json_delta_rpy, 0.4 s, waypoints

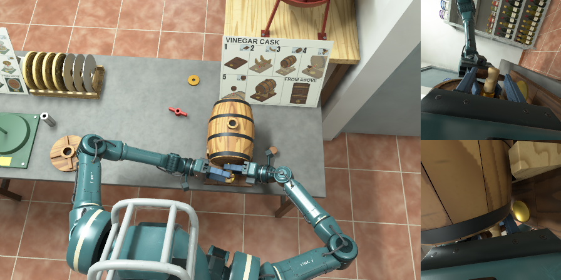R 434 -93 100, -1 92 -40, 10 -40 -91, 44. L 399 -88 101, 2 -100 -1, -3 1 -100, 59. Base. Camera 59 -128 1377, 34 10 -93, 28 -96 0

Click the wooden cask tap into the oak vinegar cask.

{"right": {"position": {"x": -0.3, "y": -0.7, "z": 0.2}, "rotation": {"roll": 0.0, "pitch": -0.1, "yaw": -0.1}, "grip": 0.04}, "left": {"position": {"x": -0.2, "y": -0.5, "z": 0.0}, "grip": 0.44}, "base": {"forward": 0.0, "left": -0.1, "turn_left": 0.0}}
